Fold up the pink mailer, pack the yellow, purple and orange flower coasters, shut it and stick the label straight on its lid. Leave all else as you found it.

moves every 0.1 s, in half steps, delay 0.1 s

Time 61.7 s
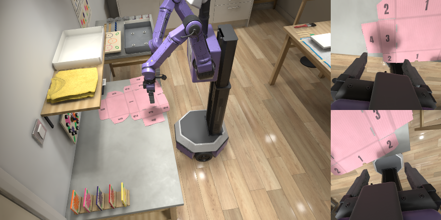C548 R475754578500600500498500600094e509645632 L466749504500600500498500600094e528639515

hold
R500494500 L500494500
R500480500e500482500 L500480500e502482501
R500462500e502464501 L500462500e502464501
R500446500e502448501 L500446500e502448501
R500442500e500444500 L502442501e500444500
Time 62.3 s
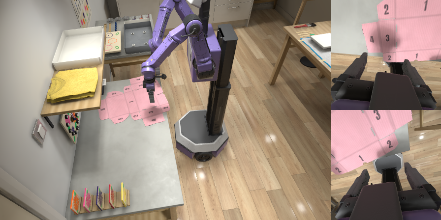C548 R475752578500600500498500600094e510643632 L466747504500600500498500600094e528637515

R500450500e497446497 L500450500e496444499
R500466500e497460497 L500466500e494460498
hold
hold
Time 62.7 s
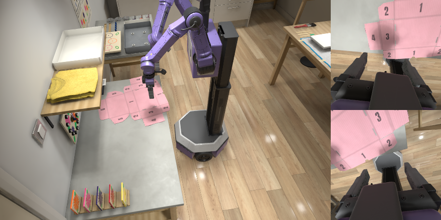C548 R475743578500600500498500600094e509634632 L466738504500600500498500600094e528628515

hold
hold
hold
R501498503
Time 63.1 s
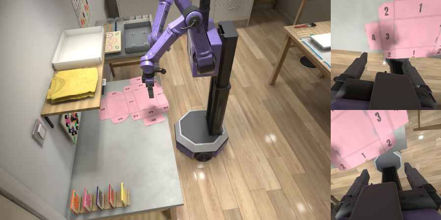C548 R475743578500600500498500600094e509634632 L466738504500600500498500600094e528627515

R500494506499498497500
R500488513e491504533
R499482521497496495500e487508552
R500478532496494494500e485512571
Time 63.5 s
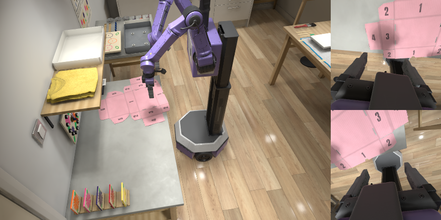C548 R475742579501600500497500600094e509634633 L466738504500600500498500600094e528627515

R497474539494492494500e484518585
R496472549492492491500e483524602
R493470559492490493500e485536613
R489472570492490493500e490546625
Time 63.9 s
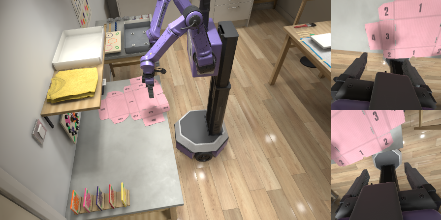C548 R474738584504600497493504600094e507636646 L466738504500600500498500600094e528627515

R488476580493490496500e496560632
R487482590493492496500e504572634
R485490596494494498500e512584635
R484498604494496500500e523594632
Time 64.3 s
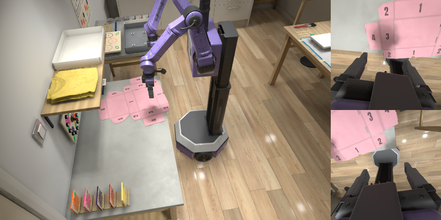C548 R473734596508599492488509599094e506645667 L466738504500600500498500600094e528627515

R485506609495498503500e534604625
R487514614497500503500e545610616
R491522615498502506500e556614603
R493526614500506506500e564616591
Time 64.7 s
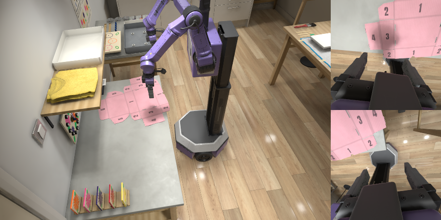C548 R470734613507599488486513598094e510661689 L466738504500600500498500600094e528627515

R499532609503508505500e569610576
R503534604503510505500e573604560
R507536597505510504500e571596547
R511536588505510504500
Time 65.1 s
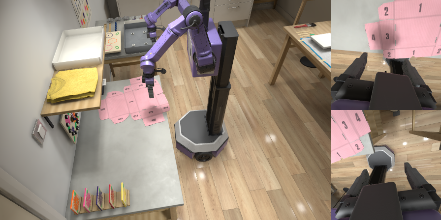C548 R469739631504599487489513599094e521679702 L466738504500600500498500600094e528627515

R512534578505510504500
R514530566506510502500
R512524553506508502500
R511518537504506501500
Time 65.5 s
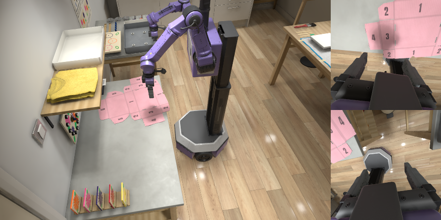C548 R471745645501599489495511599094e532692707 L466738504500600500498500600094e528627515

R507510523504504501500
hold
hold
hold
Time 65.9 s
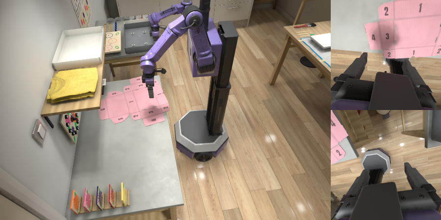C548 R473747650500600491497509600094e537697708 L466738504500600500498500600094e528627515

R500500500
L501502503
L501508511499502496500
L501522528499508491500e475508494
L498538550496512486500e456516485
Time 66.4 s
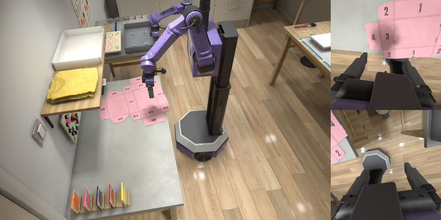C548 R473747650500600492498508600094e537697708 L466738505500600500498500600094e527627515

L497554577496518482500e438524477
L498564601496522480500e420536473
L500570626498524480500e407546469
L499570649501524484500e398560464
